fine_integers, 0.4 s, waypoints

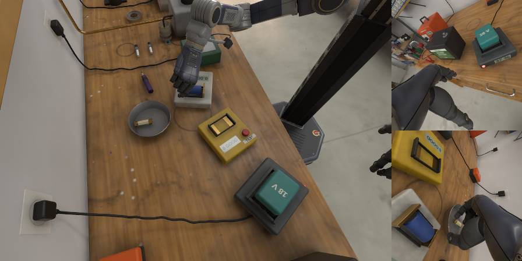R 526 -512 101, 24 -41 -88, 86 51 0, 21, tips 14 21 124, 16 72 125, 7 44 73, -10 42 63, -22 40 57. L 496 56 172, 0 0 -100, -100 0 0, 96, tips 15 12 123, 21 -106 124, 4 -106 125, -13 -107 122, -28 -104 102. Camera 873 -252 627, -39 -23 -89, -49 87 -1
52563,-51216,10078,13346,23372,-3424,2138,1450,2138,12412,1551,7190,12537,664,4364,7290,-1010,4161,6322,-2187,3976,5749,49648,5576,17234,-22225,22203,46,9600,1502,1198,12309,2111,-10565,12424,399,-10619,12530,-1255,-10691,12154,-2815,-10436,10223

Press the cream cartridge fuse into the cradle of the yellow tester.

62913,-57117,8994,10558,23559,-3222,2117,1446,2114,12414,1554,7168,12534,663,4390,7324,-1008,4041,6482,-2144,3942,5846,49629,5579,17257,-22228,22204,29,9600,1502,1197,12309,2111,-10564,12424,399,-10617,12531,-1255,-10691,12154,-2815,-10435,10223
